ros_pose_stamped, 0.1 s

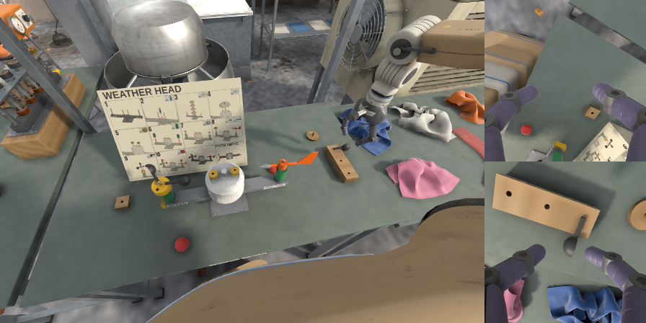R 372 -547 110, 0 1 -100, 99 11 0, 39, tips 0 -28 146, 0 28 147. L 322 407 253, 0 0 -100, 94 34 0, 56, tips 0 37 146, 0 -36 146. Base. Camera 85 -28 598, 55 -22 -81, -37 -93 0
right_pose: {position: {x: 0.3720, y: -0.5470, z: 0.1103}, orientation: {x: -0.667, y: -0.745, z: -0.002, w: 0.004}}
right_gripper: {position: 0.0394}
right_thumb: {thumb_x: 0.0000, thumb_y: -0.0283, thumb_z: 0.1459}
right_index: {index_x: 0.0000, index_y: 0.0277, index_z: 0.1467}
left_pose: {position: {x: 0.3221, y: 0.4068, z: 0.2531}, orientation: {x: 0.572, y: 0.820, z: 0.000, w: 0.001}}
left_gripper: {position: 0.0564}
left_thumb: {thumb_x: 0.0000, thumb_y: 0.0368, thumb_z: 0.1459}
left_index: {index_x: 0.0000, index_y: -0.0362, index_z: 0.1463}
base: {forward: 0.0000, left: 0.0000, turn_left: 0.000}

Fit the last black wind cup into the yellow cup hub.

right_pose: {position: {x: 0.3735, y: -0.5646, z: 0.0990}, orientation: {x: -0.742, y: -0.671, z: 0.001, w: 0.003}}
right_gripper: {position: 0.0398}
right_thumb: {thumb_x: 0.0000, thumb_y: -0.0287, thumb_z: 0.1457}
right_index: {index_x: 0.0000, index_y: 0.0278, index_z: 0.1466}
left_pose: {position: {x: 0.3221, y: 0.4066, z: 0.2532}, orientation: {x: 0.572, y: 0.820, z: -0.001, w: 0.001}}
left_gripper: {position: 0.0568}
left_thumb: {thumb_x: 0.0000, thumb_y: 0.0374, thumb_z: 0.1459}
left_index: {index_x: 0.0000, index_y: -0.0364, index_z: 0.1463}
